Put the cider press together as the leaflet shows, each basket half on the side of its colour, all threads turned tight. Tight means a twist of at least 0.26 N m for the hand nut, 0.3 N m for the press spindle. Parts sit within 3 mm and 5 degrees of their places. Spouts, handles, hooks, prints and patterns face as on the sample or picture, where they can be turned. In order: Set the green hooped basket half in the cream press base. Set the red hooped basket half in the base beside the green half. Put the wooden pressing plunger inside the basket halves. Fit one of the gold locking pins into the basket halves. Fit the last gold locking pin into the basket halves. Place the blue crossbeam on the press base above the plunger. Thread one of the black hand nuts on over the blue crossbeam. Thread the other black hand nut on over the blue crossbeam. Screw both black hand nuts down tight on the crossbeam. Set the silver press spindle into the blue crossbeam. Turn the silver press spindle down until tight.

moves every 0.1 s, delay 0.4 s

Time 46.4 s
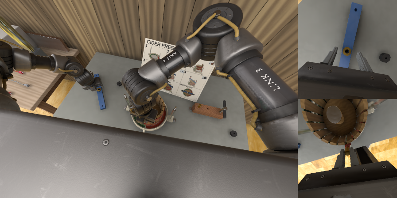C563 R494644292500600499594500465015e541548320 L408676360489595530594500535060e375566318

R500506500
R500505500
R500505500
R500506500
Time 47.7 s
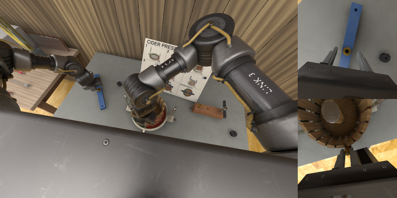C563 R494650292500600499594500465015e541553320 L408676360489595530594500535060e375566318

R501488500
R502479500e501480500 Le500500500
R504471501
R513464505502501499500
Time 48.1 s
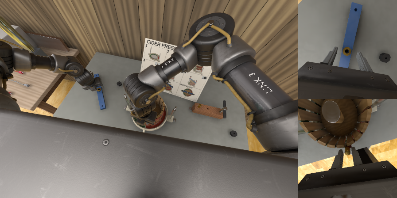C563 R494649292500600500594500465026e541553320 L408676360489595530594500535060e375566318

R524463510503502498509
R535468520503503498500
R542476529503503498500e543472502
R546486535503503497500e543469499
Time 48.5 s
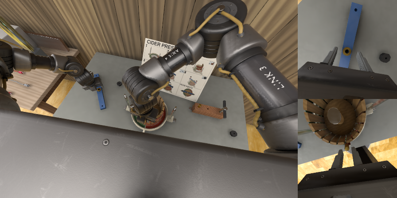C563 R495640292500600500594500465026e542546320 L408676360489595530594500535060e375566318

R546493536504503497500e540475497
R547497534504503497500e543486497
R548500532504503497500e545495497
R552503529505503497500e546499496
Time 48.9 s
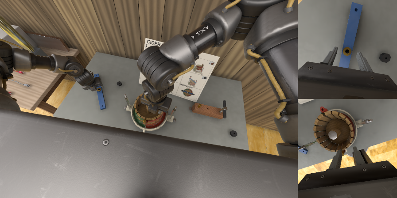C563 R510628301502600505592500461035e555533321 L408676360489595530594500535060e375566318

R554506526505503498500e547503494
R554510521505503498500e546504492
R554512518505503497500
R554516513505503497500
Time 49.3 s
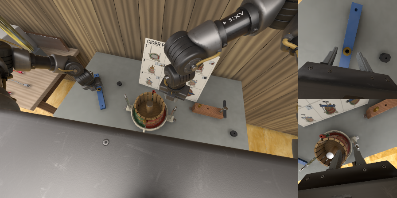C563 R529627315507599510590498457035e573526320 L408675360489595530594500535060e375565318

R554521508504504498500e548524487
R550529500504503498500
R547535495504503498500
R540539493504502498500
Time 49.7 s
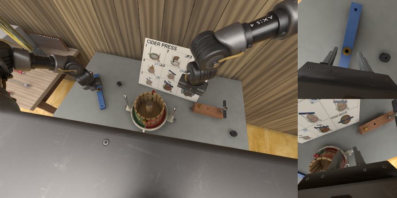C563 R551631324510598517588499453035e591527317 L408675360489595530594500535060e375565318

R533540494504502498500
R523537497503502499500
R515531500502501499500e515534489
R507523501e511532490
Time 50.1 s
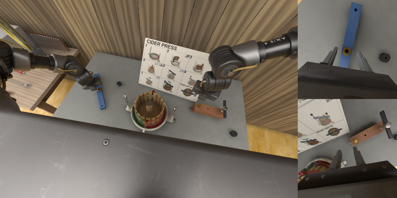C563 R571643324514597521586499449035e609538312 L407675360489595530594500535060e374565318

R503516500501500500500e507524492
R500508500e503512496
hold
hold
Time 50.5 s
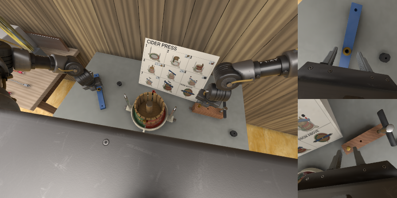C563 R580658323516596524585499448035e618553307 L408676360489595530594500535060e375566318

hold
hold
R500504500
R500509501501500500500
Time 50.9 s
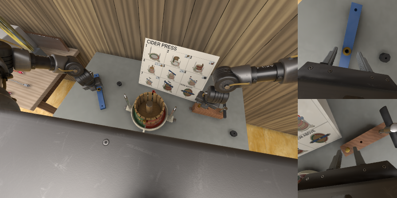C563 R580661323516596525585500448035e620559305 L408675360489595530594500535060e375565318

R500514501
R500515500
R500514500
R500511500
hold
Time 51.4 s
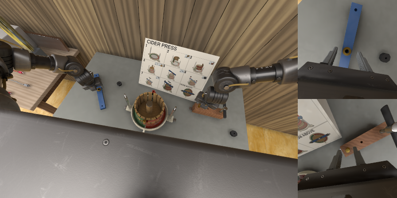C563 R580662324516596525585500448035e620560305 L408675360489595530594500535060e375565318

hold
R500500500
R500500500500500500465
hold
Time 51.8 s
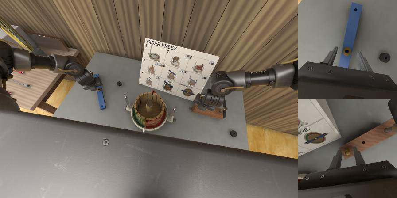C563 R580668324516595526585500448035e620565304 L408675360489595530594500535060e375565318

hold
hold
hold
hold
hold
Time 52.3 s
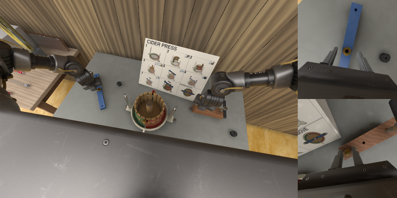C563 R580668324516595526585500448021e620565304 L408675360489595530594500535060e375565318

hold
R500495500
R500489500
R500481500
R500474500
R500469500
R499465500
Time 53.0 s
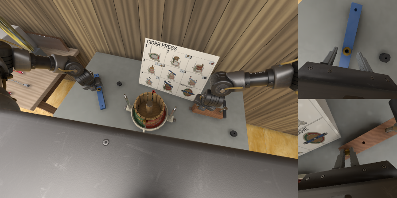C563 R580668324516595526585500448015e620565304 L408675360489595530594500535060e375565318

R493462503e493467508
R483460506500499500500
R469466509500497499500
R456474511500496499500e452469526
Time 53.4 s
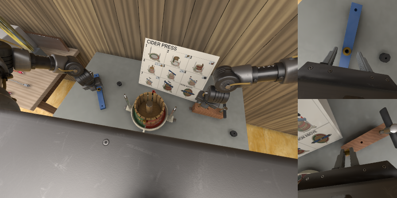C563 R580658324515595526585500448015e621558305 L408675360489595530594500535060e375565318

R448481511499496500500e445472526
R446483511499495500500e447479521
R446486511500495500500e448486517
R447487512500494500500e445480513
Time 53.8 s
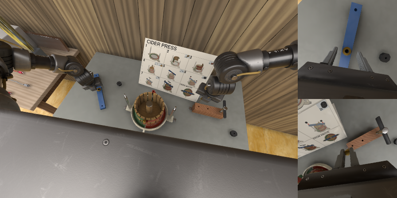C563 R574643326515595526586500449015e615545309 L407675360489595530594500535060e375565318

R446489512500494501500e446481509
R447490512500494501500e452489506
R446491513501495501500e452494504
R447493513501495500500e455499503
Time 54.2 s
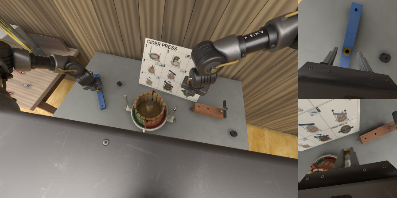C563 R553636330514595526589499455015e593536318 L408676360489595530594500535060e375565318

R448496512500495500500e455502501
R453499511500496500500
R461504509
R471509506501498501500
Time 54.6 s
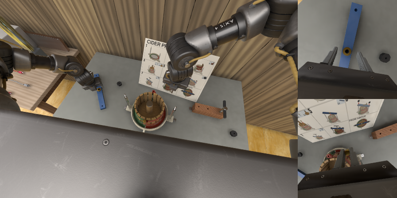C563 R531632335511595528593500462015e572531321 L408676360489595530594500535060e375565318

R484512504
R495511502e494514501
R500507500500500500500e499510501
Re502506501
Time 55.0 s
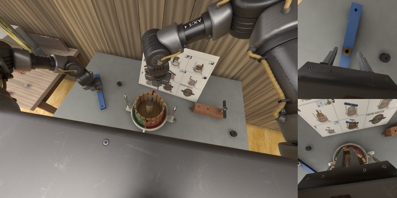C563 R513632339510595528594499467015e555533321 L408676360489595530594500535060e375566318

hold
hold
hold
L500501500
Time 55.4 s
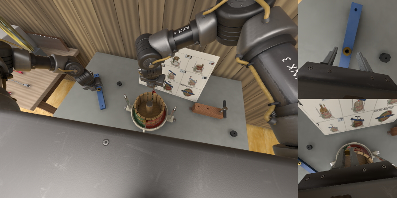C563 R507636341509595529595500468015e551537321 L408676360489595530594500535060e375565318

R500501499499500499500 L500503500
R500502499498500499500 L500505499
R500504499 L500505499
R500505499 L500505500
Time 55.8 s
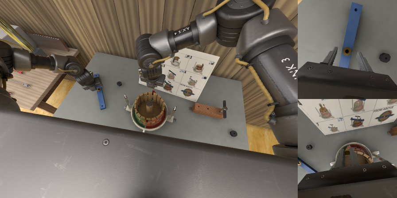C563 R507636341509595529595500468015e552538321 L408676360489595530594500535060e375565318

R500506500 L500505500500499500500
R500506500 L500505500
R500506500 L500506500
R500506499 L500506500
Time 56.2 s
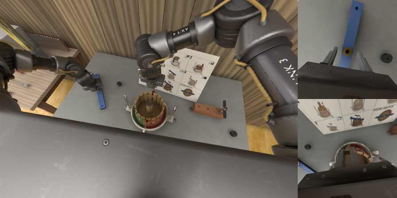C563 R507637340510596527595499468015e551539321 L408678360489595530594500535060e375567318

R500506500 L501506499
R500505500 L501505500
R500505500 L501505500
R500506499 L500505500
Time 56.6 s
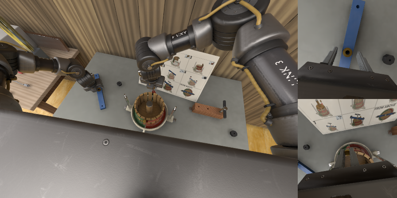C563 R507640340510596527595499468015e550541321 L407680360489595530593500536060e376568319

R501506499 L500505500
R501506500 L500505500500500500460
R500506500 L500504499500500500460
R500506500 L500502500500500500460
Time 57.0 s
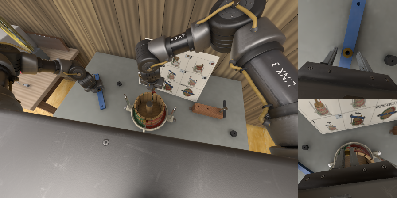C563 R507642340510596527595499468015e550543322 L408682360489595530593500536060e377570319

R500505499 L500500500500500500460
R500505500 L500499500500500500490
R500506500 L500499500500500500490
R500506500 L500499500500500500490
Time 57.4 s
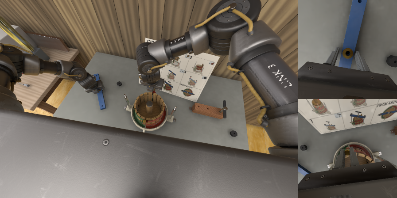C563 R507645340510596527595499468015e550545322 L408684360489595530593500536043e378571319

R500506499
R500506499
R500504500
R500502500
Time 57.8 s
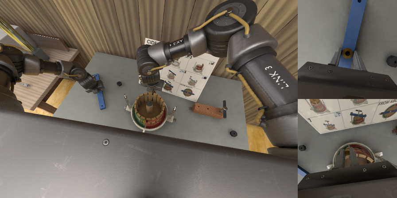C563 R507647340510596527595499468015e550547322 L408684360489595530593500536036e378571319

R501501500
hold
hold
hold
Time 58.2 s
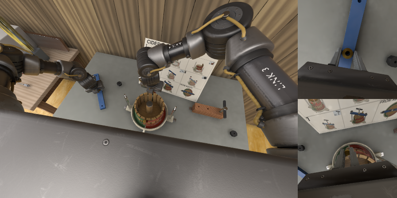C563 R507649340510596527595499468015e549548322 L408684360489595530593500536036e378571319

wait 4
L501498501
hold
hold
hold
R500500500500500500511 L500494500
L501487500500501500500
R500499500 L504478499499504500500
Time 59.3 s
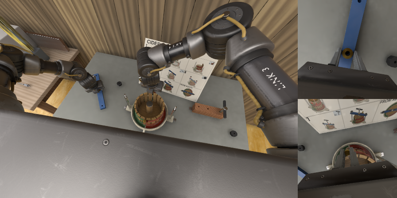C563 R507649340510596527595499468015e549548322 L408684360489595530593500536036e378571319

R501498499 L507469496498507501500
R501493499 L512460494497512501500
R501488499 L517456491496515502500e496472502
R504479498500499500500 L520457490496517502500e499471504
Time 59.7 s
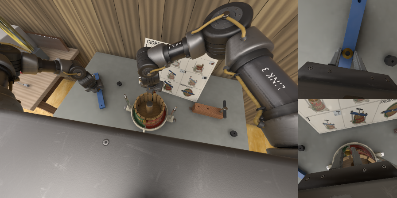C563 R507649340510596527595499468026e549548321 L408681360489595530594500535036e377570319

R508474495499497499500 L521459490496518502500e500473504
R522473490498494499500e505486500 L520462489495519501500e501476503
R536477483497491498529e535473501 L520463490495520501500e503477504
R547482478497488499500 L520466490496520501500e502479503
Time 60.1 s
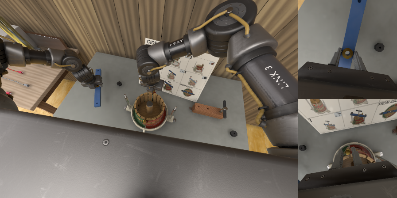C563 R507646340510596527595499469026e550547322 L413666357492596527598503517036e374561319

R553487477496486498500 L522467490497520500500e503481503
R555493476495485497500 L523470489497520500500e503482502
R554496478495483497500 L523472489497520500500e506483504
R552497484495482497500 L522475489497519500500e508483505
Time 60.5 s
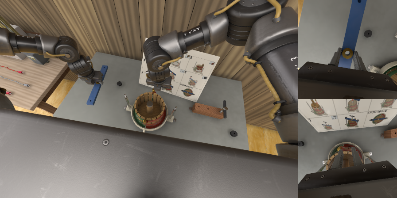C563 R517636335510596526597496478026e558538322 L421651354498598522599505490036e375551320

R550499490495481497500 L523478489497519499500
R551500496495481497500 L525479489498519499500
R551501499495481498500 L527480490498519499500
R553503498495481498500 L528482491498519499500
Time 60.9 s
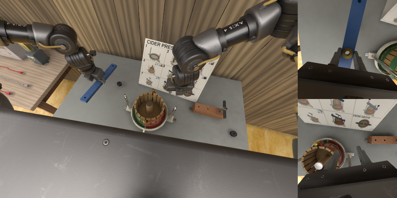C563 R536633328508597523600492497055e579531320 L429641350503598518594504465036e376544321

R555504495495481498500e555501471 L528485492498520498500
R555505490495481498500e552502468 L528488492499519498500
R555506486496481498500e553510463 L530488493499519498500
R554509482496481499500e553518458 L531490493500519498500
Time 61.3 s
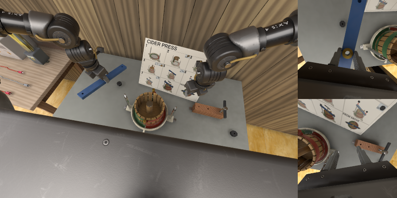C563 R556633325506598518596489525055e602530314 L438633346508599513581501441036e380538323

R554511478496482499500 L533491492500519497500
R551512474496482499500e544520453 L534493490500519497500
R547514470497482499500e540523450 L534494489500519497500
R543517465497483499500e534521451 L534496487500519496500
